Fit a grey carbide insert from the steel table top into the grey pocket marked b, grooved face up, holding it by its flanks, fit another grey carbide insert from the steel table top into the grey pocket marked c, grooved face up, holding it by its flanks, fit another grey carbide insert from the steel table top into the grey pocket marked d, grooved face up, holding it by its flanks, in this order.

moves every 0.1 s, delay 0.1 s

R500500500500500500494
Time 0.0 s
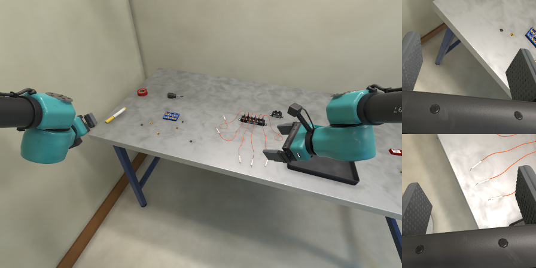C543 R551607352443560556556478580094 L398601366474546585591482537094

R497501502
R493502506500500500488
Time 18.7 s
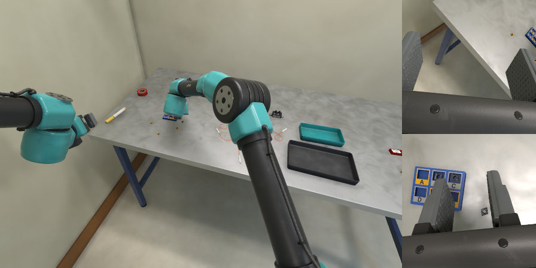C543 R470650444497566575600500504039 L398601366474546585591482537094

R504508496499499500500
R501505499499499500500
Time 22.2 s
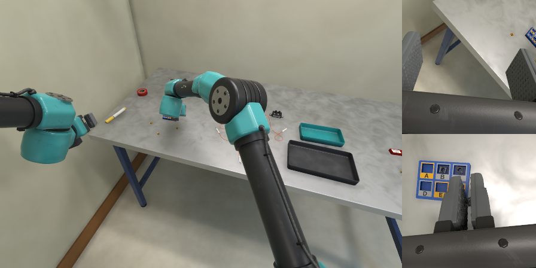C543 R463646445507567574600500491009 L398601366474546585591482537094

R474495507500515500500
R476499506500514500500
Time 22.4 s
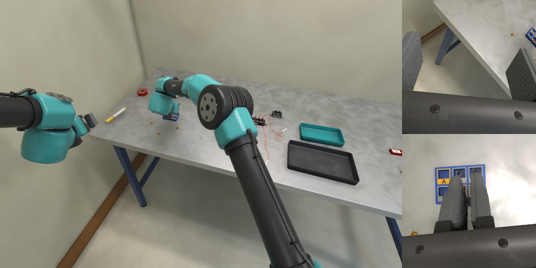C543 R457645446516567572598500479009 L398601366474546585591482537094

R478502505501514500500
R483505504501512499500
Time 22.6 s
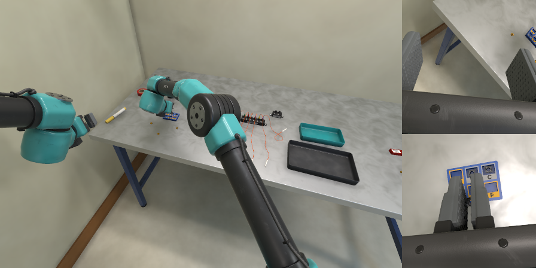C543 R452646447523567570595500468009 L398601366474546585591482537094

R487505503500509499500
R493505502500506500500
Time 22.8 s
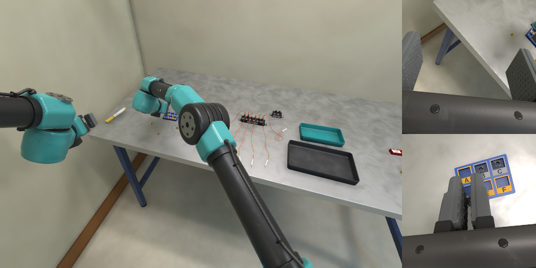C543 R449647448530567568592500460009 L398601366474546585591482537094

R496504500500503500500
R499502500501501500500
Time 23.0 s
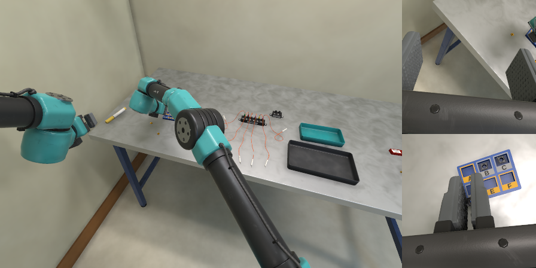C543 R448648448531567568591500459009 L398601366474546585591482537094

hold
hold
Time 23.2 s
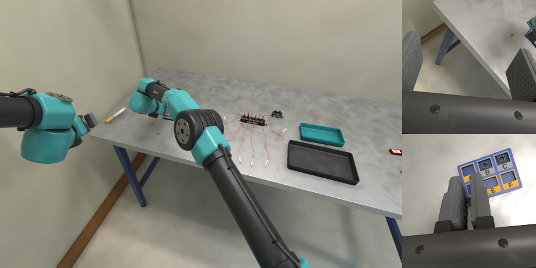C543 R448648448531567568591500459009 L398601366474546585591482537094

hold
R502503505
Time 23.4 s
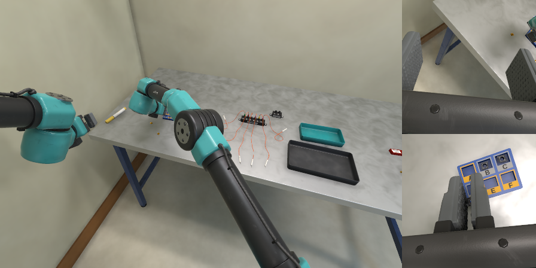C543 R448648448531567568591500459009 L398601366474546585591482537094

R505507510
R505511509
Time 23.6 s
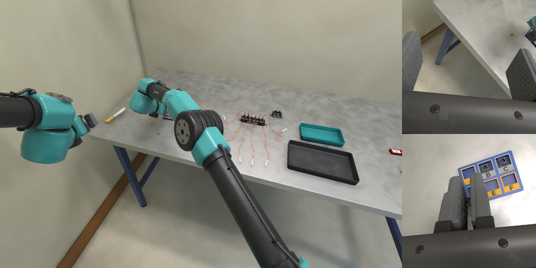C543 R449649450531567568591500459009 L398601366474546585591482537094

R504511507
R502510504
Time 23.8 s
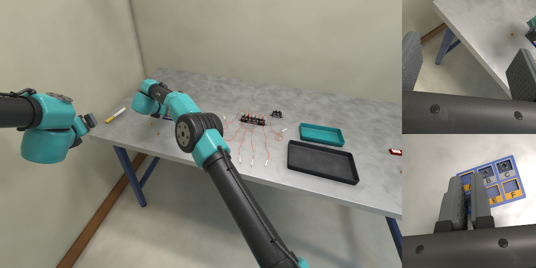C543 R450652452531567568591500459009 L398601366474546585591482537094

R501509502
R500506500
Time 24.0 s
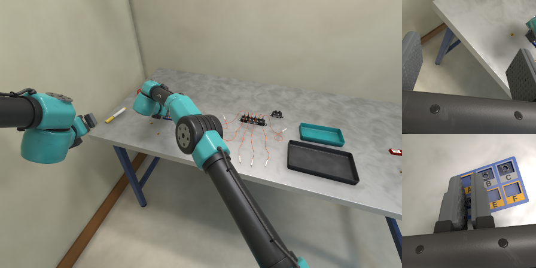C543 R450654452531567568591500459009 L398601366474546585591482537094

R500504500500501500512
hold
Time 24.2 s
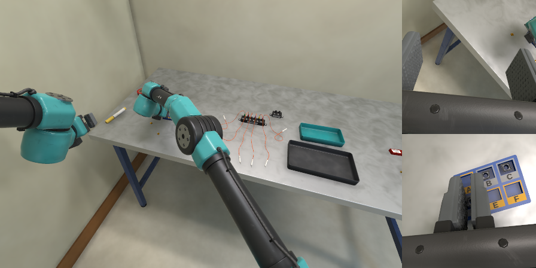C543 R450655452531567568591500458009 L398601366474546585591482537094

hold
R500500500
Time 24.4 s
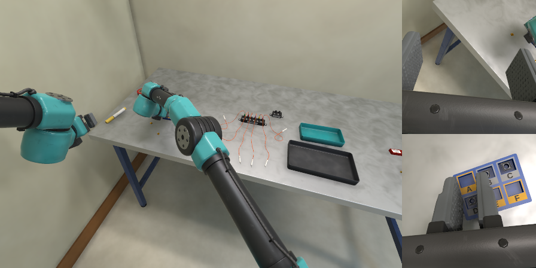C543 R450655452531567568591500458021 L398601366474546585591482537094

hold
hold
R500493499500499500507
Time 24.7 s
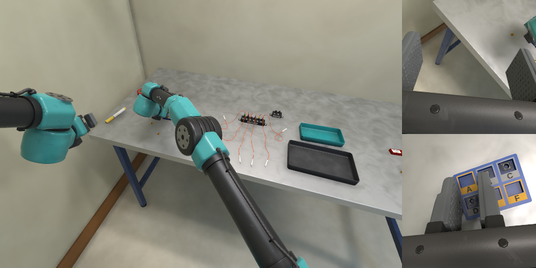C543 R450655452531567568591500458021 L398601366474546585591482537094

R501486499500500500515
R502476496
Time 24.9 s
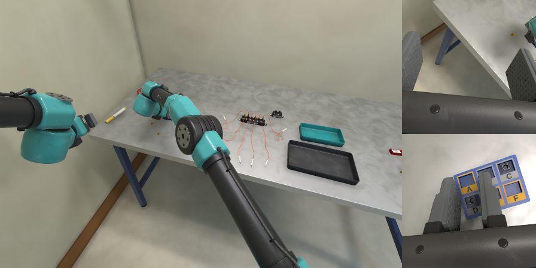C543 R451652452531567568591500458032 L398601366474546585591482537094

R503471492499500500511
R507463486
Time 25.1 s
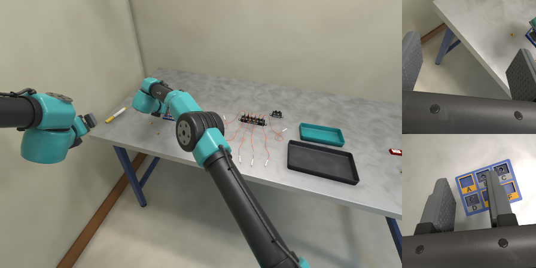C543 R452644449531567567591500458043 L398601365474546585591482537094

R511460479500500500507
R513462474
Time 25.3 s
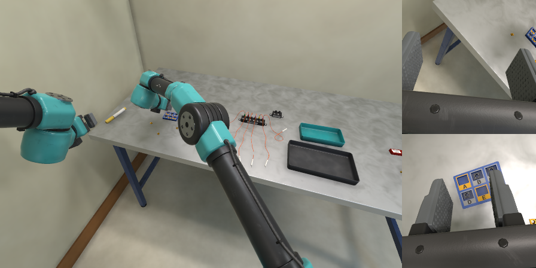C543 R454637446531567568591500458050 L398601366474546585591482537094

R513467471
R512474474
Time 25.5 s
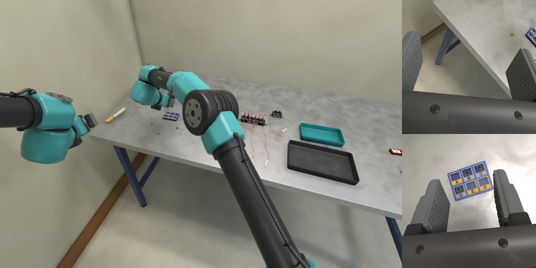C543 R456629440531566568591500459050 L398601366475546585591482537094

R511480478
R507488485
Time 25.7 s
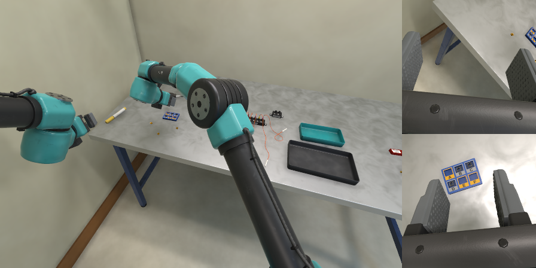C543 R459624435531566568591500459050 L398601366475546585591482537094

R504493490
R502497495
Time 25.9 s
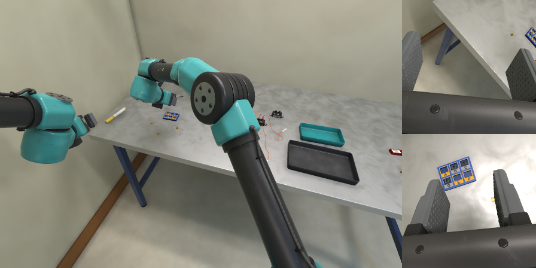C543 R460623432531567568591500459050 L398601366474546585591482537094

hold
hold
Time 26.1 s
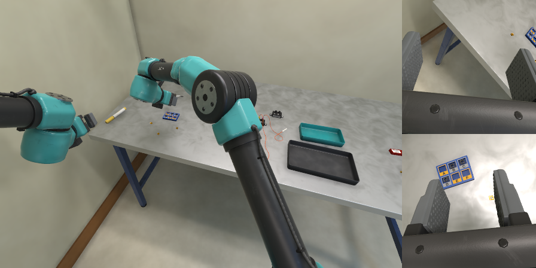C543 R460622432531567568591500458050 L398601366474546585591482537094

hold
hold
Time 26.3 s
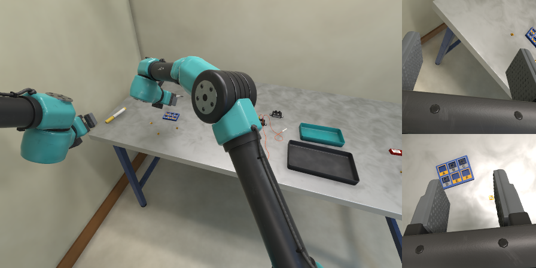C543 R460622432531567568591500458050 L398601366474546585591482537094

hold
hold
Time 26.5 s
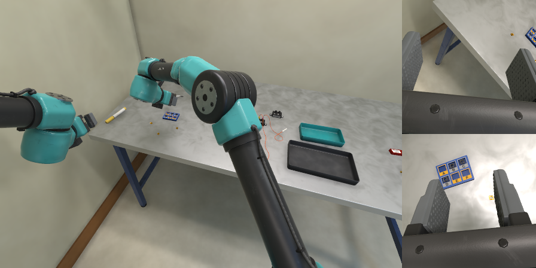C543 R460622432531567568591500458050 L398601366474546585591482537094

hold
hold
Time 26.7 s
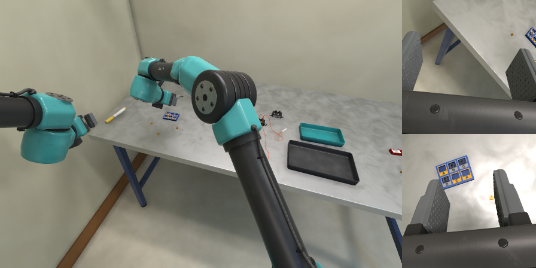C543 R460622432531567568591500458050 L398601366474546585591482537094

done
